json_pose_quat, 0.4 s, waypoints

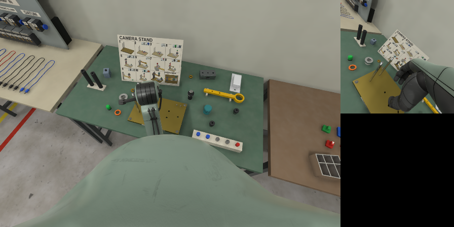R 528 72 241, 0 1 -100, 100 0 0, 47, tips 20 23 149, 30 89 150, 8 89 150, -14 48 80. Base. Camera 96 -4 882, 49 -3 -87, -6 -100 0
{"arm": {"position": [0.528, 0.072, 0.241], "rotation": [0.001, -0.706, -0.708, -0.003], "gripper": 0.047, "thumb": [0.020, 0.023, 0.149], "index": [0.030, 0.089, 0.150], "middle": [0.008, 0.089, 0.150], "ring": [-0.014, 0.048, 0.080]}, "base": [0.000, 0.000, 0.000]}

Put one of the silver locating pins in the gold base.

{"arm": {"position": [0.472, -0.058, 0.194], "rotation": [0.000, -0.707, -0.707, 0.000], "gripper": 0.046, "thumb": [0.020, 0.024, 0.149], "index": [0.031, 0.089, 0.150], "middle": [0.008, 0.088, 0.150]}}
